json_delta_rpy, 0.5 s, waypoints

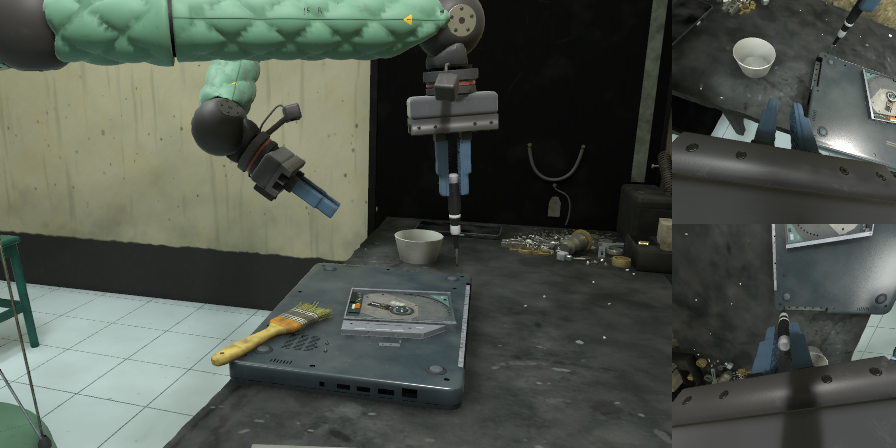R 1103 -39 152, 8 1 -100, -96 -26 -8, 15. L 911 25 98, 81 11 -57, 14 -99 0, 16. Camera 1162 -846 292, -26 94 -24, 96 27 0

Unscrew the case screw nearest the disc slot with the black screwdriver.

{"right": {"position": {"x": 2.0, "y": 1.2, "z": -3.0}, "rotation": {"roll": 0.1, "pitch": -0.1, "yaw": 0.0}, "grip": 0.00}, "left": {"position": {"x": 0.2, "y": -0.4, "z": 1.7}}}
